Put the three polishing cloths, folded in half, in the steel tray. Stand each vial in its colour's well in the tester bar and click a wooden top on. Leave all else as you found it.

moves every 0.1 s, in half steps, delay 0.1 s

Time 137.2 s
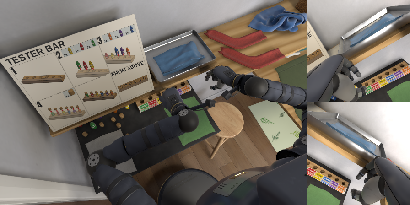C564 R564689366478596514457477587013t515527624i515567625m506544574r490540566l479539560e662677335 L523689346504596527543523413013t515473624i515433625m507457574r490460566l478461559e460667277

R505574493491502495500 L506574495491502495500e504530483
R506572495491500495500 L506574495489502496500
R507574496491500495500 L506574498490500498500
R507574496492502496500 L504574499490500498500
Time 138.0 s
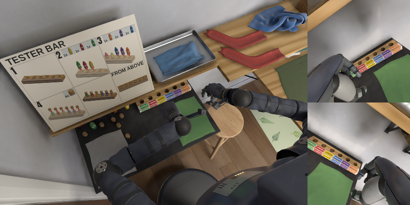C564 R568724364485599499458495590013t515527624i515567625m506544574r490540566l479539560e665685324 L526724344510599511542506410013t515473624i515433625m507457574r490460566l478461559e464682271

R519572505497500497500 L518572506497502497500e520528496
R519572505496502498500 L518572506499502498500e524528498
R517570504 L516570507497500500500e527526501
R517572504499502498500 L516572507496500498500e528526500
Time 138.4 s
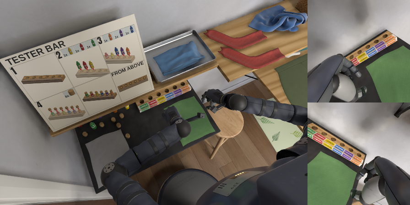C564 R572741364486599496458498591013t515527624i515567625m506544574r490540566l479539560e667688320 L530741345511599508542502409013t515473624i515433625m507457574r490460566l478461559e470688271

R517572504 L516572507e527526498
R514570504497500500500 L514572504499502498500
R507566502497500500500 L507566502
R504560502 L503558500
